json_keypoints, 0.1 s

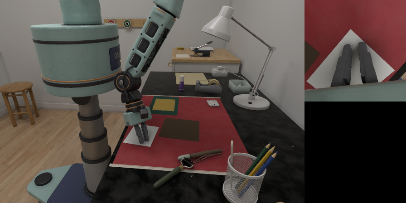R 321 -268 -4, 29 -30 -91, -72 -69 0, 12. Camera 412 -828 418, -11 91 -41, 99 11 -1
{"arm": {"points": [286.5, -231.6, 105.5, 332.4, -256.7, -3.7, 309.3, -278.8, -3.7]}}

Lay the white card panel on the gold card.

{"arm": {"points": [237.0, -234.8, 103.1, 280.6, -263.7, -6.1, 255.5, -283.9, -6.0]}}
